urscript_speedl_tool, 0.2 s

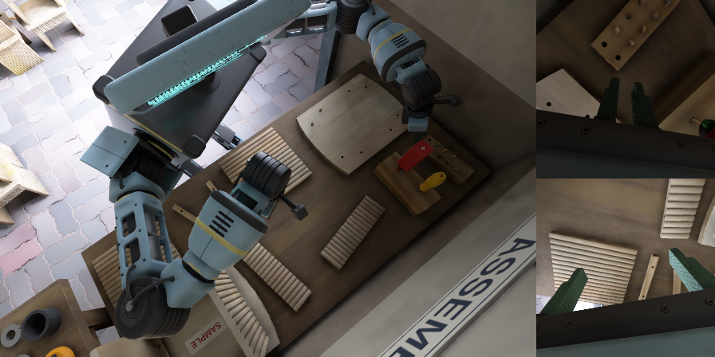R -31 680 174, 0 100 0, -47 0 -88, 110. L 430 788 414, 35 92 -19, -32 -7 -94, 18. Base. Camera 880, -6 94 33, 100 6 0

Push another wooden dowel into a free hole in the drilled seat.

speedl(in_tool([0.000, 0.000, 0.000, 0.00, 0.00, 0.00]), a=5) # right
rq_move(0) # right
speedl(in_tool([0.141, 0.002, 0.095, 0.00, -0.12, 0.35]), a=5) # left
rq_move(213) # left
set_base([0.000, 0.000, 0.00])
